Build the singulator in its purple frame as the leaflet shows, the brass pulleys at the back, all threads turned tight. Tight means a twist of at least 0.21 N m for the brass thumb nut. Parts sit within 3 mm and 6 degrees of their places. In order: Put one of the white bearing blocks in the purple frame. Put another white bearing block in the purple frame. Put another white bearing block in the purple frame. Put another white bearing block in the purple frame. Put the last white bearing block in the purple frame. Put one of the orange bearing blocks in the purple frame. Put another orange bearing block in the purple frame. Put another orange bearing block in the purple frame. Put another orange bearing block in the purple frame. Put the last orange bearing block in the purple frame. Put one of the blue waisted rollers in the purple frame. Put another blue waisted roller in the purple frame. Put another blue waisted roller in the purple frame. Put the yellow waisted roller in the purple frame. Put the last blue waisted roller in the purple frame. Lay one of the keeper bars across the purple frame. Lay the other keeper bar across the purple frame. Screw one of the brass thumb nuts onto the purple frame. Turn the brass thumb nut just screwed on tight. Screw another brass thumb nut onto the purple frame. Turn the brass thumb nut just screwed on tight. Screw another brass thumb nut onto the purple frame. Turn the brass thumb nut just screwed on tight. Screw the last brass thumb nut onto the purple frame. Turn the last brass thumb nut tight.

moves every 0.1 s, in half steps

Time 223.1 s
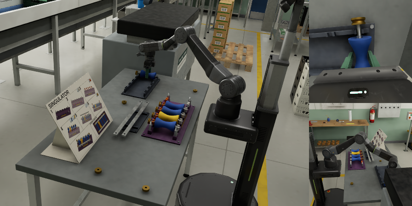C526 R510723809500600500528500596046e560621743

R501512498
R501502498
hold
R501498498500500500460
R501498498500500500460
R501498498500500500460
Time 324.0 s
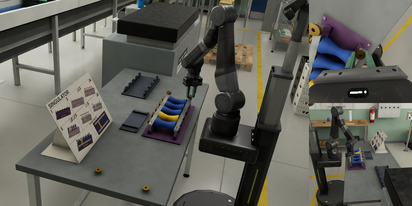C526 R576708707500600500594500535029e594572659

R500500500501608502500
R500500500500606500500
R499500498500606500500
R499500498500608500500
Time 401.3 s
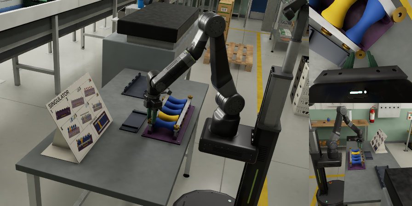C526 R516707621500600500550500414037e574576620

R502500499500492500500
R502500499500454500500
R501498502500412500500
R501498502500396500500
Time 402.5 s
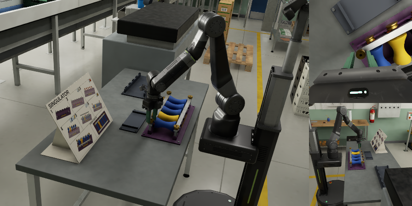C526 R516708621500600500558500581037e573576620

R501498502498394501500
R502498499498392501500
R502498499500392500500
R502500501501394502500
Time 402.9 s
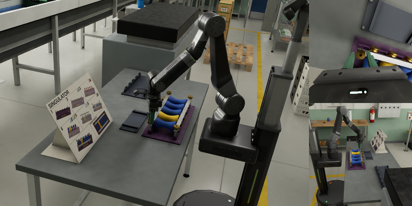C526 R516707620500600500480500598037e573576620

R501500502501394502500
R502498501500394500500
R502498499500394500500
R500498500500392500500
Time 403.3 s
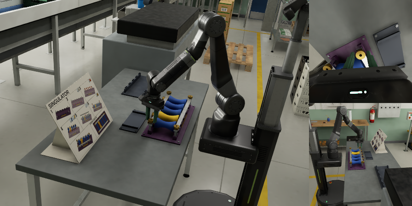C526 R516707621500600500415500552037e574576620

R502500501500392500500
R502500501500394500500
R502498501500394500500
R500498500500394500500
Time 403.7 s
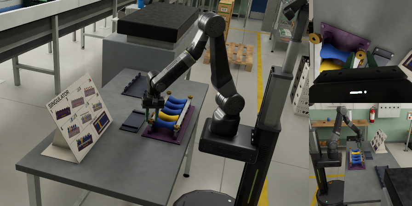C526 R516707621501600500404501473037e573576620

R500500500498394501500
R502500501498392501500
R502498501501392502500
R502498501501394502500
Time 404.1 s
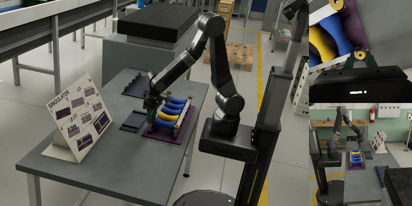C526 R516707621500600500455500411037e574576620

R502500499500402500500
R501500502500440500500
R501498502500480500500
hold
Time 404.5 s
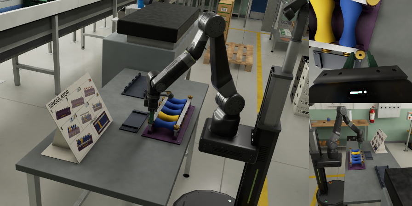C526 R516707621500600500501500400037e573576620

R502498499498500501464
R502500499
R502500501500500500500
hold
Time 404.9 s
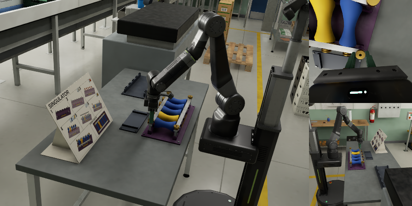C526 R516707621500600500501500400029e574576620

hold
hold
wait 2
R502498499500546500500
R502498499500592500500
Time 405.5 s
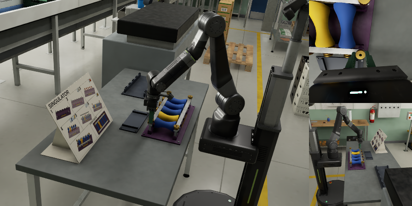C526 R516707621500600500487500401029e574576620

R502498499500606500500
R502500499500608500500
R502500499500608500500
R502500499500608500500
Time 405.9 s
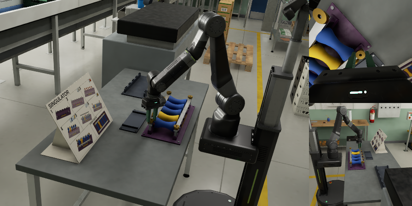C526 R516708621500600500413500450029e574576620

R502500499499608498500
R501500498499608498500
R501500498500608500500
R499500498500608500500
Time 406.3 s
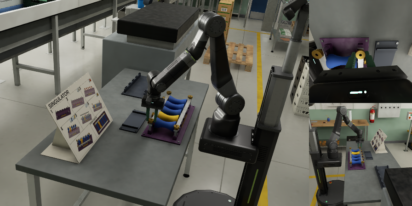C526 R516708621500600500405500530029e574576620

R499500498500608500500
R499500498500608500500
R499500498500608500500
R499500498500608500500
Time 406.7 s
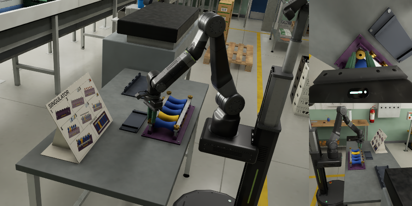C526 R516708621500600500457500590029e573576620

R499500498498608501500
R500500500498608501500
R500500500500608500500
R500500500500608500500
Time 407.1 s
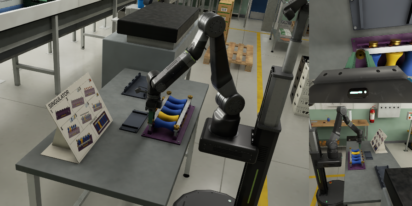C526 R516708621500600500528500596029e573576620

R500500500500606500500
R500500500500606500500
R500500500500606500500
R500500500500608500500
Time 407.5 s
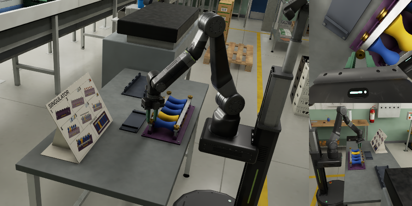C526 R516708621500600500589500545029e573576620

R500500500500608500500
R500500500500606500500
R500500500500606500500
R500500500500606500500
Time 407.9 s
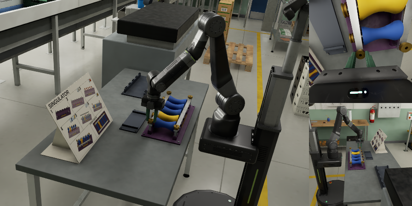C526 R516708621500600499590500456029e573576620

R500500500500606500500
R500500500500600500510
R502500499500562500508
hold
